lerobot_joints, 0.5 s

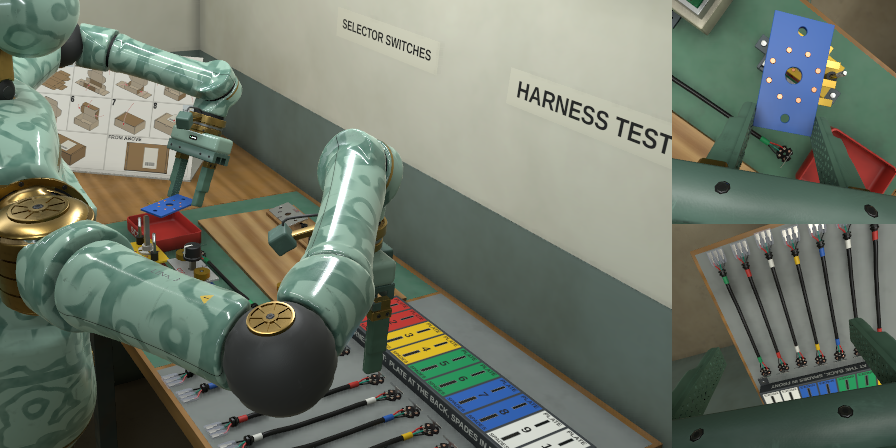R joints 102 72 -80 124 145 -127 98, 380 -322 233, 0 0 -100, 0 100 0, 110. L joints 116 59 -119 97 153 -107 93, 415 320 154, -36 -17 -92, -45 90 0, 49. Torso joints 333. Base. Camera -77 -1044 764, 47 78 -41, 87 -49 6
{"right_j1.pos": 102.5, "right_j2.pos": 72.0, "right_j3.pos": -80.0, "right_j4.pos": 123.7, "right_j5.pos": 144.9, "right_j6.pos": -126.6, "right_j7.pos": 98.0, "right_grip.pos": 100, "left_j1.pos": 116.1, "left_j2.pos": 58.6, "left_j3.pos": -119.0, "left_j4.pos": 97.4, "left_j5.pos": 152.8, "left_j6.pos": -107.0, "left_j7.pos": 93.0, "left_grip.pos": 45, "t1.pos": 333.1, "forward.pos": 0.0, "left.pos": 0.0, "turn_left.pos": 0.0}

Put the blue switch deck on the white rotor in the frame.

{"right_j1.pos": 102.5, "right_j2.pos": 72.0, "right_j3.pos": -80.0, "right_j4.pos": 123.7, "right_j5.pos": 144.9, "right_j6.pos": -126.7, "right_j7.pos": 98.1, "right_grip.pos": 100, "left_j1.pos": 124.0, "left_j2.pos": 78.5, "left_j3.pos": -122.0, "left_j4.pos": 113.2, "left_j5.pos": 144.1, "left_j6.pos": -94.7, "left_j7.pos": 126.7, "left_grip.pos": 34, "t1.pos": 333.1, "forward.pos": -0.1, "left.pos": -0.1, "turn_left.pos": 0.0}
